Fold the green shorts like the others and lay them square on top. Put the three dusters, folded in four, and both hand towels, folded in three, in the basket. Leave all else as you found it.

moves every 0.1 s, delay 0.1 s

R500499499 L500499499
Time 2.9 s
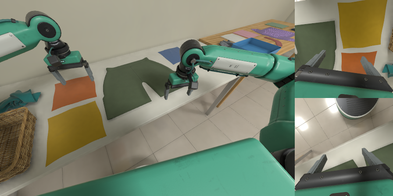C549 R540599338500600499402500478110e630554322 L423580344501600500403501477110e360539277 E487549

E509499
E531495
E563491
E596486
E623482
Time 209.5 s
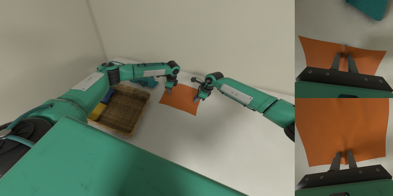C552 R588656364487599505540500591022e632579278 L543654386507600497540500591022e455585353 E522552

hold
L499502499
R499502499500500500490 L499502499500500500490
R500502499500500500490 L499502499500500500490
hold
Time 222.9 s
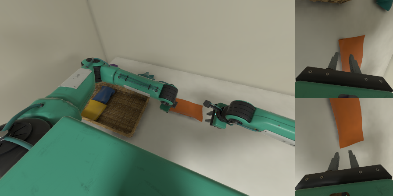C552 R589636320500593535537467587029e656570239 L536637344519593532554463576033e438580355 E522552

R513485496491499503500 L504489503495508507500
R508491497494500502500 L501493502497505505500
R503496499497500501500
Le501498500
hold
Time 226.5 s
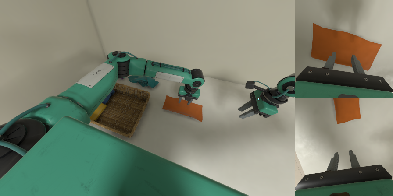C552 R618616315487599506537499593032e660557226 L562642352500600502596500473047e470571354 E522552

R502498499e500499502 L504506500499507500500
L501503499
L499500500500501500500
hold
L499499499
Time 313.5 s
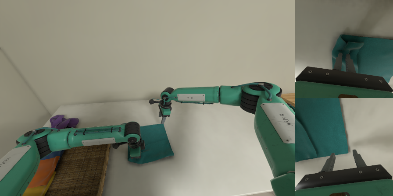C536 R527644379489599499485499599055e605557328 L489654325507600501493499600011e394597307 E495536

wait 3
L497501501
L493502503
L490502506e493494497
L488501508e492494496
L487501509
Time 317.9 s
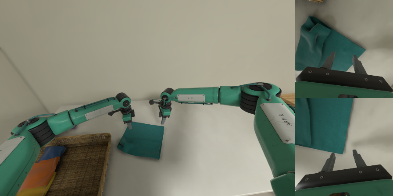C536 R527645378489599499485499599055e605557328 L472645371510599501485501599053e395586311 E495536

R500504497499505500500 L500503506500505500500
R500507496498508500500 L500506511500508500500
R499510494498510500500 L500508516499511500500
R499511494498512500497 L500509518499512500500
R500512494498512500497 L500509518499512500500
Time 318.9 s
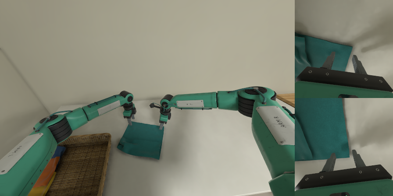C536 R527654374489599498519504598052e605561328 L472653385510599493519505598053e408588317 E495536

R499501498 L499500502
hold
hold
hold
R500503498 L501503497
R500506497 L501507496
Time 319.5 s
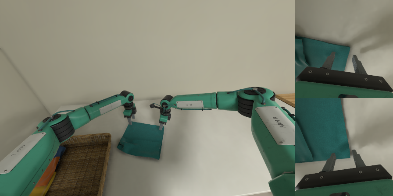C536 R527655374489599497521505598052e604562328 L472654386509599492522506597053e411588317 E495536

R499508497 L501508497
R499508498 L501508498
R500508499 L500508498
R500507499 L500507498
L500504499
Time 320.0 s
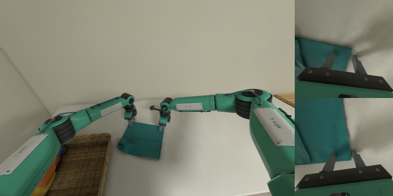C536 R527660373489599497521505598052e604565328 L472658385509599492521506598053e411590317 E495536

hold
R500500499
hold
hold
hold
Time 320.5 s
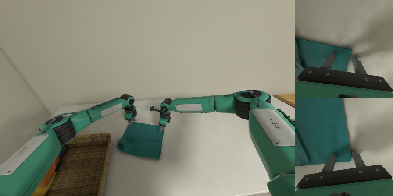C536 R527661373489599497521505598051e604565329 L473659386509599492521506598054e412591317 E495536

R499501499
R499502499
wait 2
L500501499
R500502499500500500491 L500501498500500499488
R499502497 L499501496
R499502494500500500481 L498501495500500500489e498499500
R498502493 L498502494e497499499
R499502494500500500490 L498502494501500500490
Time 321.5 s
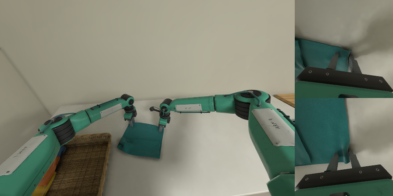C536 R526661372489599497521505598032e604565329 L472659385509599492521506598032e411590317 E495536

R499502493 L498502493
R499502493501500500490 L498502493500500500490
R499502493 L498502493
R499503494500500500494 L498502493500500500493
R499503494500500500494 L498502493500500500493
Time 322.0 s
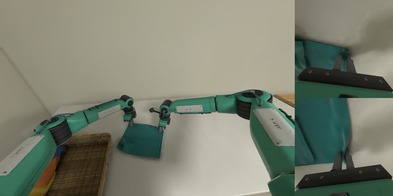C536 R526661370489599498521505598012e604565329 L472659382509599493521505598013e408591316 E495536

R499503494 L498502495
hold
L499502498
R500503498499500500490
hold
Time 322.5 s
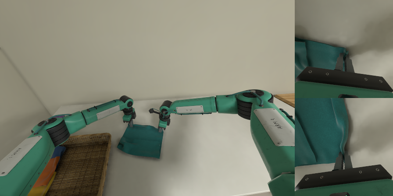C536 R525661368489599498521504598005e605565328 L471659380509599493522505598006e406591315 E495536

hold
hold
hold
R500496497502500504500 L499497497
R500490496504501507500 L499490496501500499500
R500482495505501506500 L499482494504500500500
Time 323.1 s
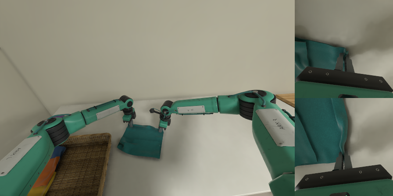C536 R525660367485599499521504598005e606565327 L471658380509599493522505598006e406590315 E495536

R499476492506500502500 L498476492506499500500
R497475489507501499500 L497476488506498500500
R496478486507501498500 L496479486507498500500
R496481483508501498500e502484498 L496481483509497501500e479490492
R496484480509501498500e500485499 L495483480510495501490
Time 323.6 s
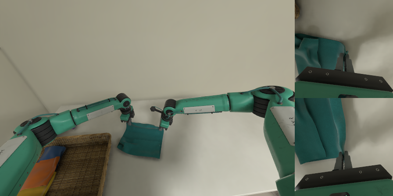C536 R524648362483598511522493597005e613558324 L470647375508599506519492598005e396586312 E495536

R495487477510501498500 L495488477510494500500
R495492476510501498500 L495492475509494499500
R495495476510501497500 L494495475510494499500
R495498475510501497500 L494498475511494499500
R494502475510501497500 L495502474511494499500
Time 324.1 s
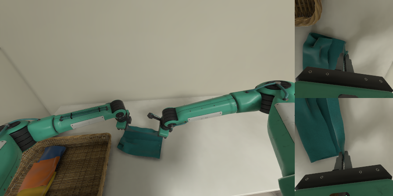C536 R521643350487595529523474594005e613553324 L467642362506596527508473596004e383584305 E495536

R495506475510501498500 L495506475511494499500
R495510477510501498500e484514508 L495510477510494499500
R495513479510501498500e482515510 L495512479510495499500e490511487
R496514482509501498500 L496513482509497499500
R497514485507501498500 L498513485507498499500
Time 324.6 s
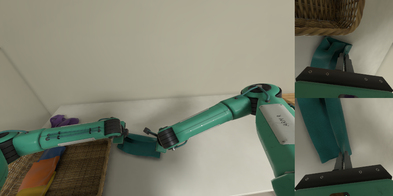C536 R519648338491588547524456587005e607559328 L465646350504589546498454589004e376590297 E495536

R498513489504501499500 L499513489504499500500
R499509494503500500500 L499508494503500500500
R500504497 L500504496502500500500
L500501498
hold
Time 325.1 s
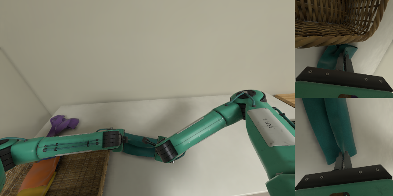C536 R518653334493585552524451584005e602566330 L464652346504586551496449586004e374594293 E495536

R501500499
R501499499499500500512 L500499499499500500513
R500497497495500500500 L500497497494501500500
R499496495490500500506 L500494494488502500513
R499497492487499501500 L500494492486502500500
R498498489486499502500e508490497 L499496489486501499500e501494503
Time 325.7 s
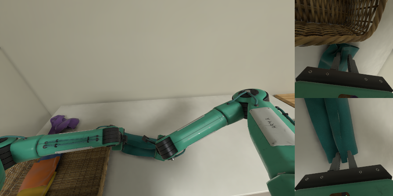C536 R518652333493589545523458588022e603564329 L464651345504590543498457590022e374592294 E495536

R497498487487499503500e507492497 L499499486487500499500e500495502
R497499485488499503500e506496497 L499500485488500499500e500495502
R497500484490499503500 L499499485489501499500
R497499485491499502500 L499499484491501499500
R497498485492499501500 L499498484493500500500
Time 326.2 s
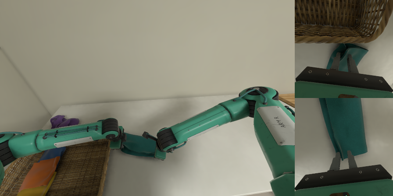C536 R516652326487597523523480595022e607561328 L463650338507598520499480598022e373589295 E495536

R497497486494499501500 L498497485494500500500
R498498490 L499498491
L500499497499500500500
hold
hold
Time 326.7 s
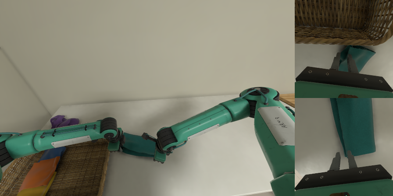C536 R515651321486598514522489597022e607562328 L463650333508599512499489599022e373589295 E495536

hold
hold
R498487501497500500507 L502488500498502499507
R495476503495500500515 L503477502496504499515
R494473508493500500500e498478500 L505475506494506499500
R496477513491499499511e497481500 L507479510492507499511
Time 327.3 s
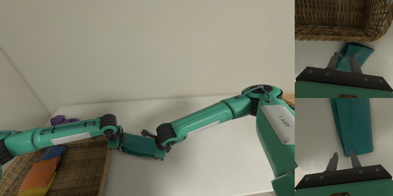C536 R514646322486598510522493597037e607558327 L464645333509599508502492600037e373587296 E495536

R498486520491499499500e502494499 L508487518491508500500
R502495525492499500509e502501499 L508496524492508500509
R506499530493500501500 L508499529493508501500
R507499531494500501505 L507499531493507502505
R507500525495500501500 L506500527494505502500
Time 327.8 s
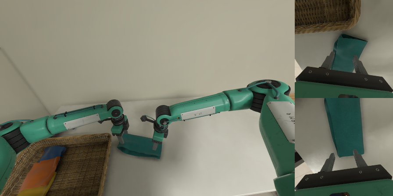C536 R514641334486599495521508597057e608554327 L467639344510599491516507598057e382583304 E495536

R506499520497500501500 L504499521497503501500
R503499510 L501499510499502500500
hold
L499499499
R500499499
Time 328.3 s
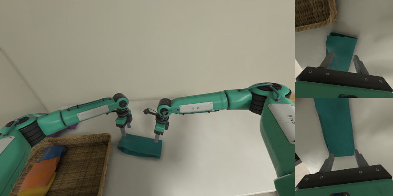C536 R516641343485598489521514597062e609556326 L469640353507598484522514596062e389583309 E495536

hold
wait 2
R500499499
hold
hold
R500506500 L500505500
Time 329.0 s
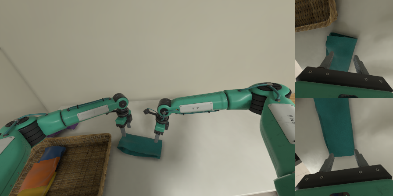C536 R516641343485598489521514597062e609556326 L469640354508598484522514597062e389583309 E495536

R501512501 L500512502501500500500
R501515502501500499500 L500515502501500499500
R500515502501500499503 L500514502501500499503
R500514501501500499500 L500514502
R501513501 L500513502501500499500
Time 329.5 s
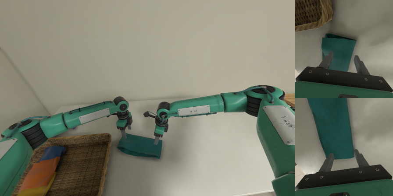C536 R516648344486599490521513597065e608559327 L469647355508599485522513597065e390586309 E495536

R501508500 L500508501
hold
hold
hold
hold
R500503499 L500503499
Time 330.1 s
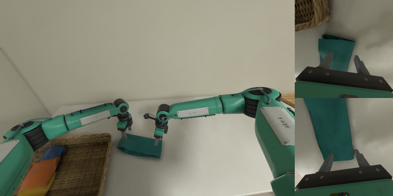C536 R517651344487599490521512597065e607561327 L469650356509599486522512597065e390588308 E495536

R500508499 L500507499
R500512499 L500511499
R500513500e494505503 L500513499e503504501
R500513500 L500514499
R500511499 L500512499
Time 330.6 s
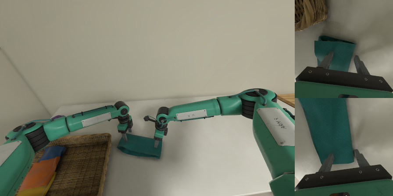C536 R517656344487599490521512597065e606563328 L469655356509599486522512597065e391589308 E495536

R500509499 L500509499
R500506499 L500506499
R500503499 L500503499
hold
R500501499
hold
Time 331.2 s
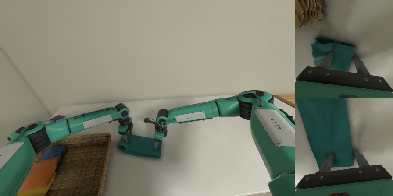C536 R517660345487599490521512597065e605565328 L469659356509599486522512597065e391591308 E495536

R500501499500500499489 L500501498500500500488
R499501497 L499501496
R499500494500500500487 L499501494500500500482
R499500493 L499501494
R499501494501500500490 L499501494500500500490
R499501493 L498501493
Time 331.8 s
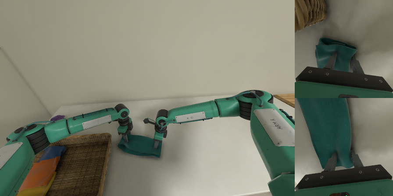C536 R516660343487599490521513597044e605565328 L469658354509599485522512597043e391592308 E495536

R499501493500500500490 L498501493501500500490
R499501493 L498501493
R499501493500500500490 L498501493500500500490
R499501492 L498501493
R499501493500500499491 L498502493500500500492
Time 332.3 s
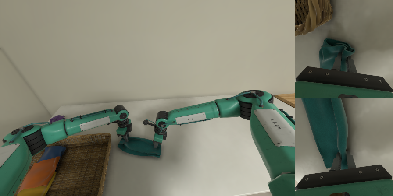C536 R515660340487599490521512597018e605565328 L468658351509599486522512597015e388592306 E495536

R499501493500500499491 L498502493500500500492
R499501494500500500493 L498502494500500500494
R500502496500500500493 L499502496500500500494
R501502498500500500494 L499502497500499500494
hold
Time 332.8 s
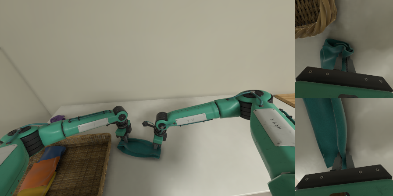C536 R515659338487599490521512597013e605565329 L468658349509599486523512597011e387592305 E495536

hold
hold
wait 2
R500491498 L499492498
R500479498500499500500 L499480497
R500469497 L499469496501499500500
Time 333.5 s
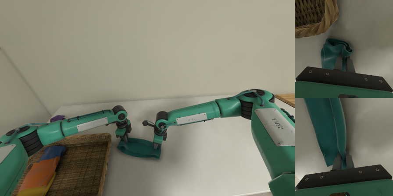C536 R515657337487599490520512597012e605564328 L468655349509599486522512597009e386591305 E495536

R500462497500498500500 L499462495502498500500e493481502
R500461497500498500500e503477498 L499461494502497500500
R499461498500498500500 L498461494501497500500
R495460497500497500500 L494460494500497500500
R490459496501497500500 L489460492500497500500
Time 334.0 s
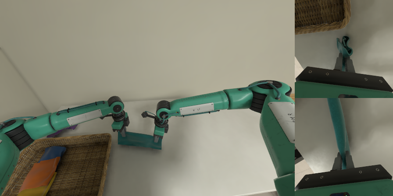C536 R515637337487599490517512598012e608554327 L467636346510599489518509598009e382582305 E495536

R485460495501496500500 L483460490500496500500
R481463494501496499500 L479463489500496500500
R478471494501496499500 L477471489500496499500
R477479494501496499500e478485506 L476479489500496499500
R475486493501496499500 L474486488500495500500
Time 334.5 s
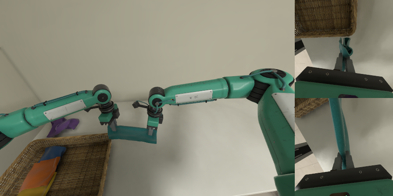C536 R505618335489599492510510599012e603544328 L456617341512599491511508599009e373573299 E495536

R472490492501496499500 L471489487500495500500e478493478
R468492491501496499500 L467492485500496500500e474492472
R465494490501496499500 L464494484500496500500
R463495490501496499500 L462495484500496499500
R462495490500496499500 L461496484499496499500
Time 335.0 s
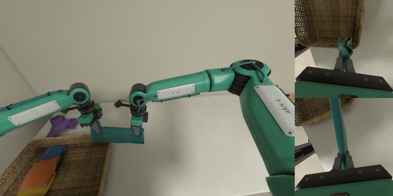C536 R487613330492599492502508600012e585538332 L439611333513599492504507600009e360569285 E495536

R462496489500497499500 L461496484499495500500
R463498489501497499500 L462497484500496500500
R464499490501497499500 L463499484500497500500
R465500490500497499500 L464500485500497499500
R465502490500497499495 L465502485500497499500
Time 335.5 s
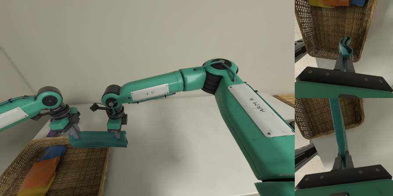C536 R466612325495600492497507600011e563538335 L417610325515599493498508600009e348568264 E495536

R466504490501497499495 L465503485501496500500
R466506489501497499495e459503494 L465505485501496500500
R466507489 L466507486500497500500
R468508491501498499500 L468507487500498500500
R472509492 L472507488500498500500
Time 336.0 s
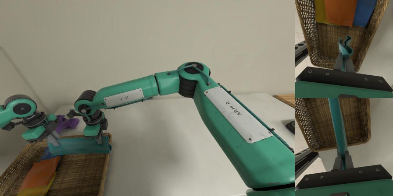C536 R447615320498600493493507599010e541540332 L398614317517598494493507599009e342565243 E495536

R478507493500498500500 L479506491500498500500
R486504495 L486504494500498500500
R494502498501499500500 L493501496
hold
R501499499500500500500 L501499499
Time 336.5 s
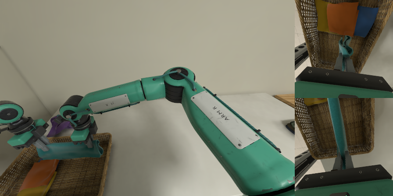C536 R437618318499600493490507599010e529543329 L389617314517598494491507599009e341564233 E495536

hold
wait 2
R502499499
L502498499
hold
R502499499
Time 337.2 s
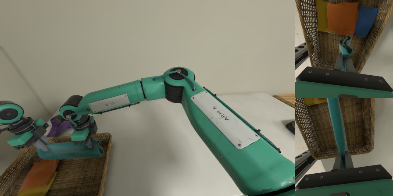C536 R438618318499600493491507599010e529544329 L389617314517598494491507599009e341564233 E495536

hold
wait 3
R501505495501499500500 L502505496501499500500
R501511492502499499500 L502511492
R501516490 L502517489501500500500
R500520490 L503521489502500500500
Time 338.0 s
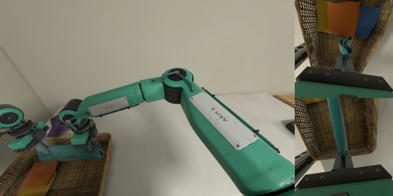C536 R438622316500600494491506599010e528544329 L389620312517598495491506599009e341563231 E495536

R501523492501499500500 L503522492
R501523494 L502522495
R501523498500500500500 L501523497
R501523501 L501523500499499500500
R500522504499500500500 L501522504498500499500
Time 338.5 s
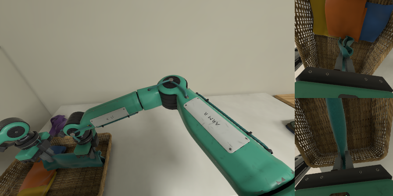C536 R438635313500600494491506599010e526551329 L390633309517598496491505599009e341564229 E495536

R500519508497499500500 L500519508497500500500
R500515514496499500500 L500515514496500500500e502508524
R500513519496500500500 L499512519496500500500
R499513521497500500500 L499512521497500500500
R499515518498500500500 L499515518
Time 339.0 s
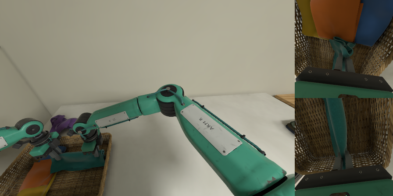C536 R437645320501599488490512599009e525560329 L389643317519598489492512599009e342568239 E495536

R499515514 L499515514
R500514510501499500500 L500515510501499501500
R500511506503499500500 L501512506502499501500
R500508504 L501508504502499500500
R501504502502500501500 L500503502502499500500
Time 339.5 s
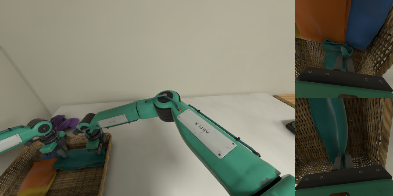C536 R436653327502599489490511599009e523566328 L388652323518598490491512599009e343573246 E495536

hold
R502499500500500500500 L501499499
R501499499 L501499499500500500500
hold
hold
